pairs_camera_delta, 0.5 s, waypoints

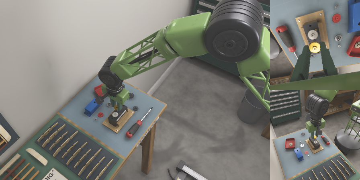R -81 78 1121, 0 61 79, -82 -45 35, 24. Base. Camera 1886, -1 -62 -79

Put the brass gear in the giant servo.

position x=+1 y=+6 z=+7 rotation rx=-0.1 ry=+0.1 rz=-0.1 grip=-24 | base forward=+0 left=+0 turn_left=+0.0
